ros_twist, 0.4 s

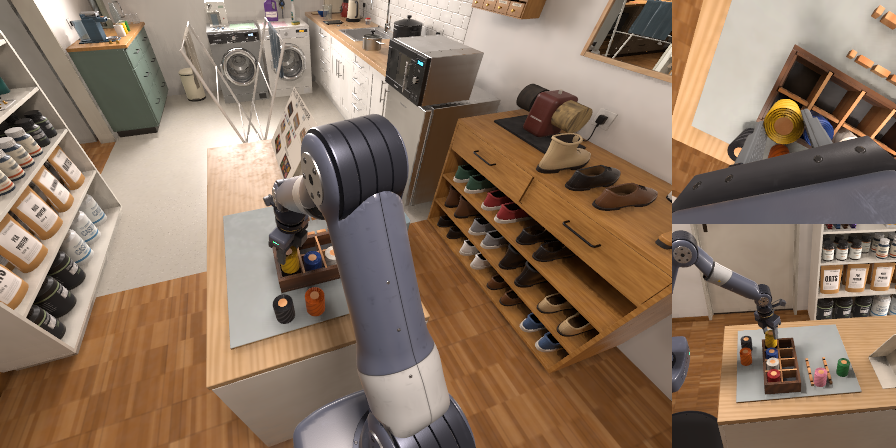R 546 108 135, 12 12 -98, 71 -71 0, 51. Base. Camera 20 130 749, 68 -21 -70, -29 -96 0

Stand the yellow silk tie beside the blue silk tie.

twist: {linear: {x: 0.000, y: 0.000, z: -0.088}, angular: {x: 0.00, y: 0.00, z: 0.00}}
gripper: {position: 0.045}
cmd_vel: {linear: {x: 0.000, y: 0.000}, angular: {z: 0.000}}
